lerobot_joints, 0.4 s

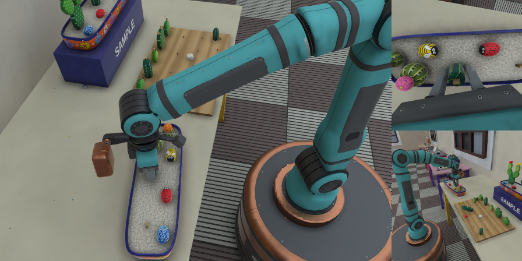R joints -23 -1 114 0 67 3, 578 217 835, 0 0 -100, -33 94 0, 44. Camera 375 655 1583, 11 -61 -78, -98 -18 0
{"j1.pos": -22.6, "j2.pos": -0.8, "j3.pos": 114.0, "j4.pos": 0.2, "j5.pos": 66.7, "j6.pos": 3.1, "grip.pos": 40}

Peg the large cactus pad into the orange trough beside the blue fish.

{"j1.pos": -22.6, "j2.pos": -1.5, "j3.pos": 112.5, "j4.pos": 0.2, "j5.pos": 68.8, "j6.pos": 3.1, "grip.pos": 40}
